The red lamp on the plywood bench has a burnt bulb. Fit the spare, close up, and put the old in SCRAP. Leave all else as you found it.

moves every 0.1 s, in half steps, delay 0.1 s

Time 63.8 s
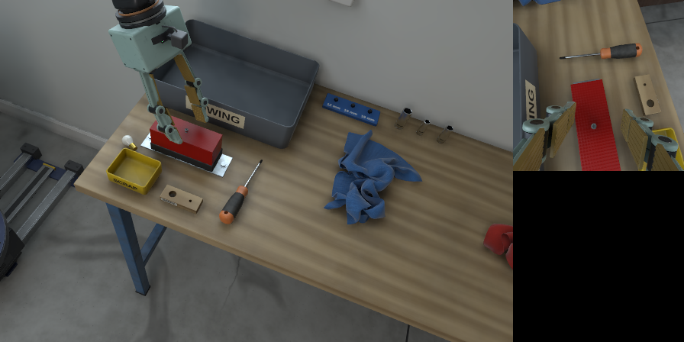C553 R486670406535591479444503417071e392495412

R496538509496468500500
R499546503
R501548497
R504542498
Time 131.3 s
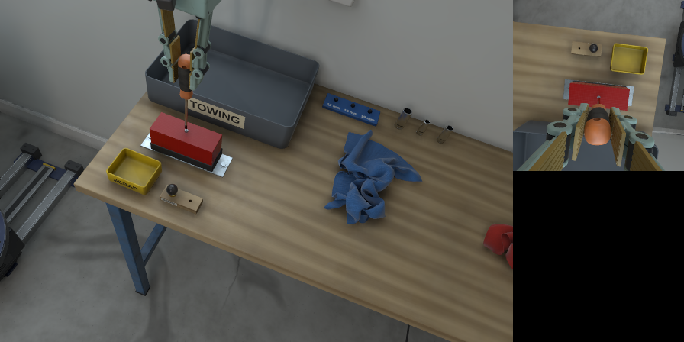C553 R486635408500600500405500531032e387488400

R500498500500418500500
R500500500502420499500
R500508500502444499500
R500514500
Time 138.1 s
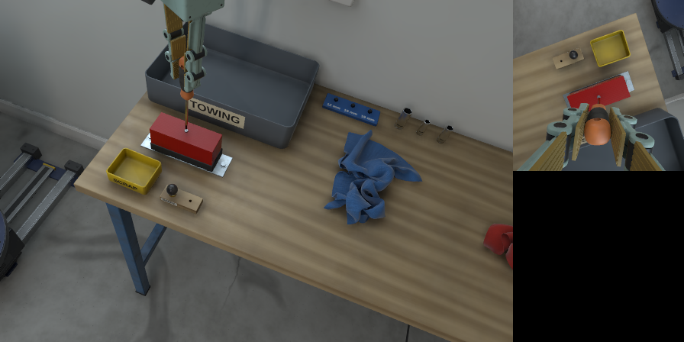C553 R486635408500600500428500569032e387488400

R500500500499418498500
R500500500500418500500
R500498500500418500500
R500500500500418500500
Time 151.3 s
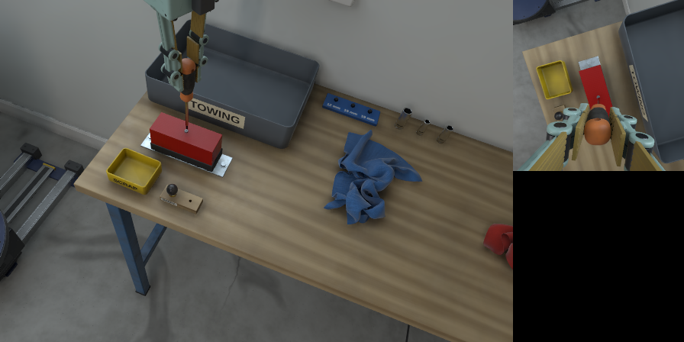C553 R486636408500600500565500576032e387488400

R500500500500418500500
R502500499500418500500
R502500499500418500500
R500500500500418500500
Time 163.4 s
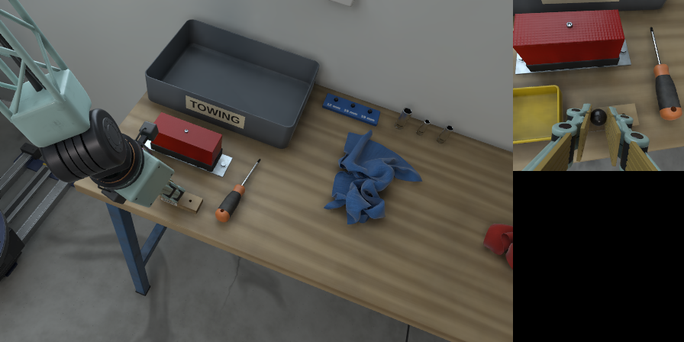C553 R480688373526589537582500443023e402510357

R500472500
R500452500
R489442505496496504500
R474444515490490512500
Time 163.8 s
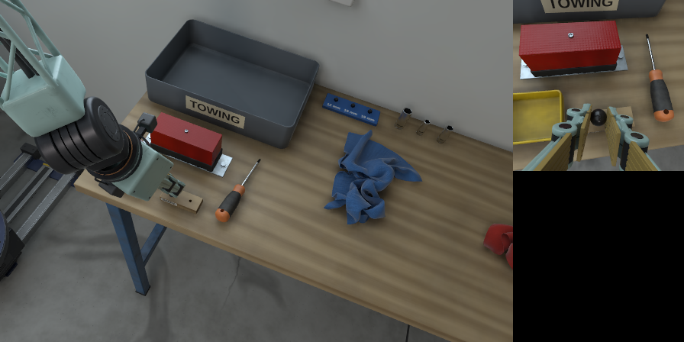C553 R480681373526589537582500443023e400506358

R460462527485484519500
R446480536478480522500
R438496538471478522500
R433500540464476518500
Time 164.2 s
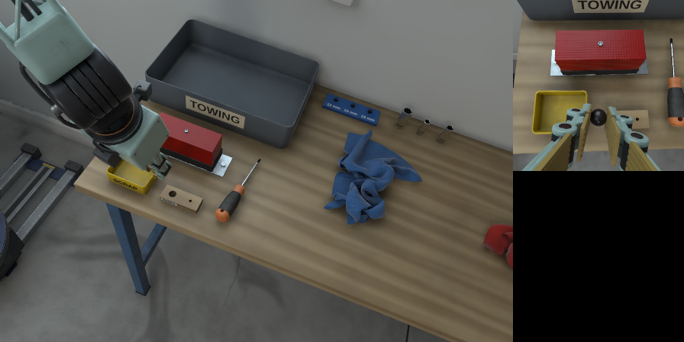C553 R471674379512595528588503453023e394498366

R437504539464478514500
R447508533469482509500
R464514522479488506500
R484514513
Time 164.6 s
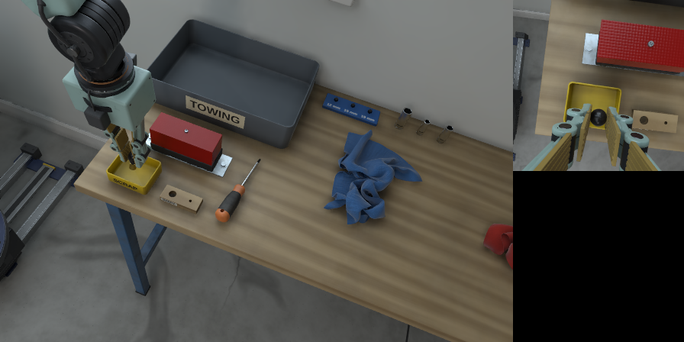C553 R459675386503600508594500465023e392493382

R497510504
hold
R500502500500500500500
hold
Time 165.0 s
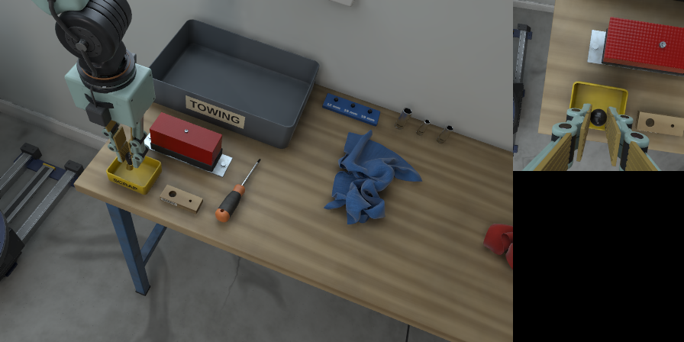C553 R458677387501600505594501466023e393494386

hold
hold
R500528500
R500556500
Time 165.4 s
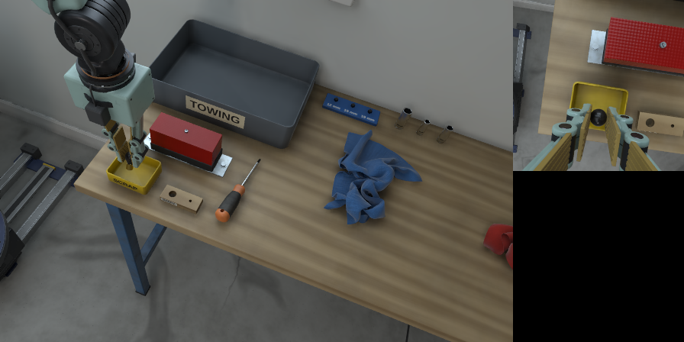C553 R458677387502600505594500466023e393493386

R502562499
R499540498
R499516498
R500506500
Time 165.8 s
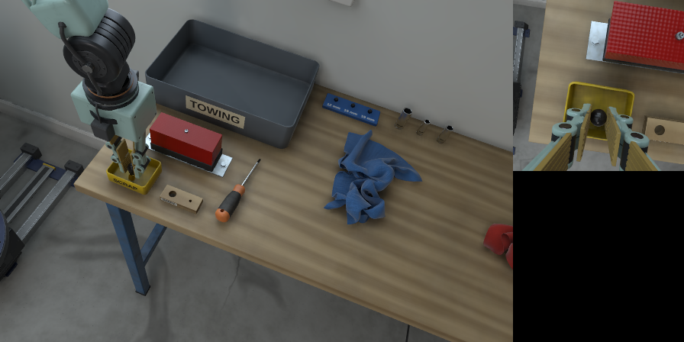C553 R458688387501600505594500466023e399500385

hold
hold
R500500500500500500515
hold
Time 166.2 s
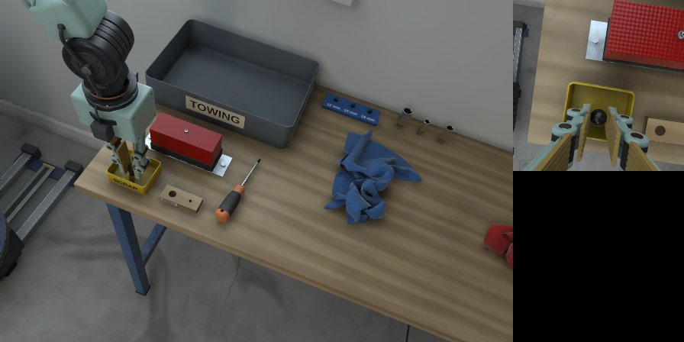C553 R458688387502600505594500466023e399500385

hold
hold
hold
hold
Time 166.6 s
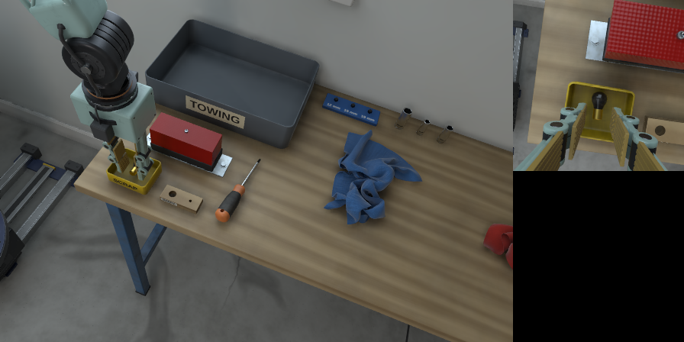C553 R458688387502600505594500466038e399500385

hold
hold
R500496500
R500480500
R500460500
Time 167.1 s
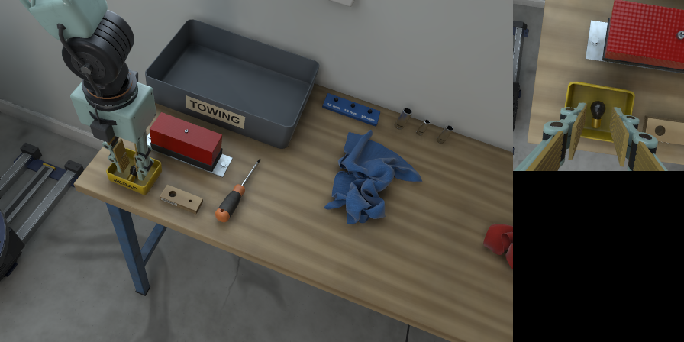C553 R458688387502600505594500466038e399500385

R496432500504502500500
R487412502509504500500
R470402502519512497500
R454404503529518495500
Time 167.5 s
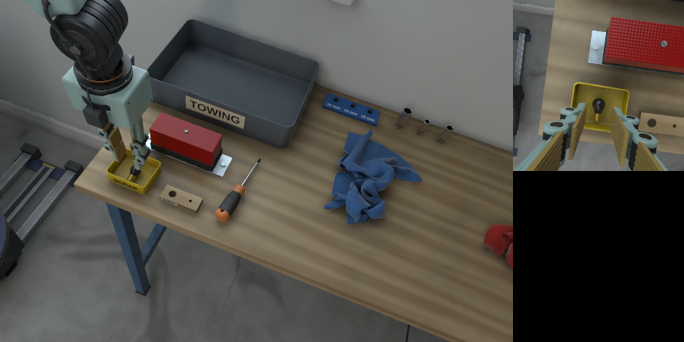C553 R457675387503600507594500465038e391492384

R449414501533520490500
R450420503533520486500
R454432503529520486500
R462442501522518487500
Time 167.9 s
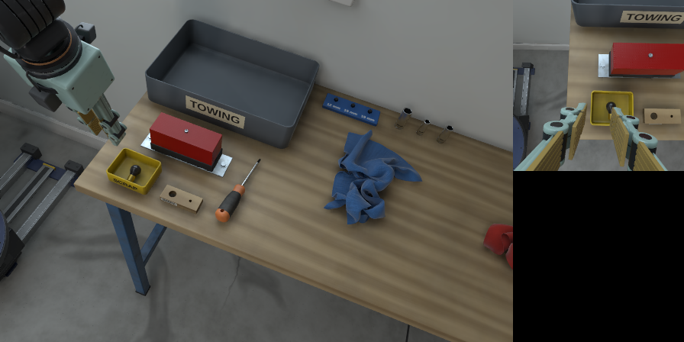C553 R447656387513596526588501453038e372477376

R473460500515514490500
R485476501509508496500
R494492501
R498498501503500501500
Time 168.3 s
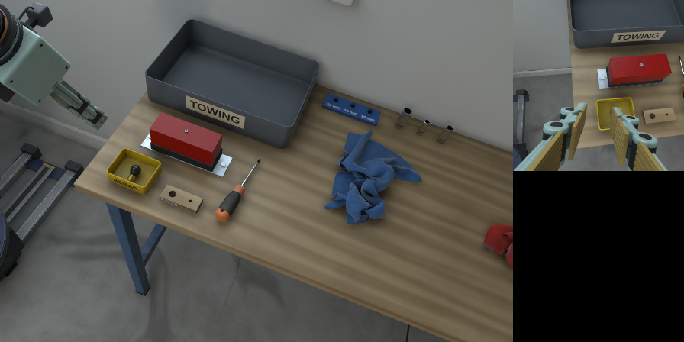C553 R441647387524591534582499443038e361469372

hold
hold
R500502500
hold
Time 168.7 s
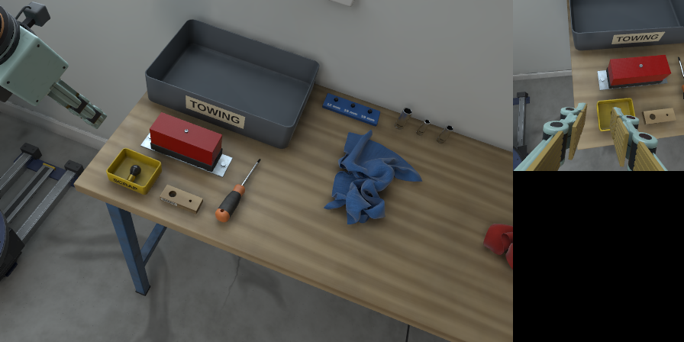C553 R441646388524591535582500443038e360469372

hold
hold
hold
hold
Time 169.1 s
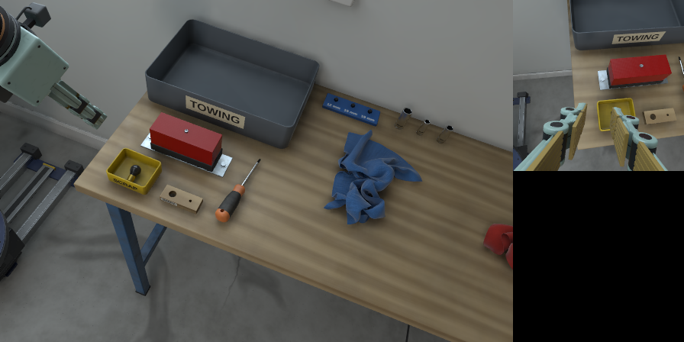C553 R441647388524591535582500443038e361469372

hold
hold
hold
hold
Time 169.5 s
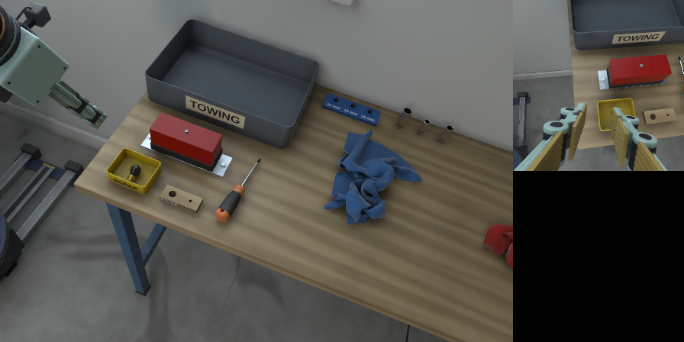C553 R441647388524591535582500443038e361469372

done
